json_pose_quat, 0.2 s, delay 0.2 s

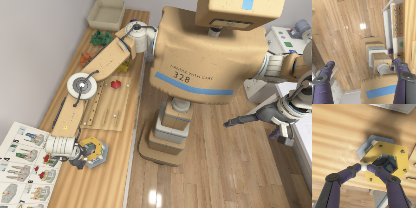R 478 -433 147, 0 0 -100, -94 -34 0, 11, tips 0 -14 146, 0 14 146. L 294 184 533, 0 0 -100, 0 -100 0, 126, tips 0 75 146, 0 -74 147. Base. Camera 541 -114 972, -50 -5 -86, -23 97 8
{"right": {"position": [0.478, -0.433, 0.147], "rotation": [0.000, -0.819, 0.573, 0.001], "gripper": 0.011, "thumb": [0.000, -0.014, 0.146], "index": [0.000, 0.014, 0.146]}, "left": {"position": [0.294, 0.184, 0.533], "rotation": [0.000, -1.000, 0.000, 0.001], "gripper": 0.126, "thumb": [0.000, 0.075, 0.146], "index": [0.000, -0.074, 0.147]}, "base": [0.000, 0.000, 0.000]}

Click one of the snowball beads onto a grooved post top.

{"right": {"position": [0.477, -0.433, 0.147], "rotation": [0.000, -0.819, 0.573, 0.000], "gripper": 0.000, "thumb": [0.000, -0.008, 0.144], "index": [0.000, 0.007, 0.144]}}
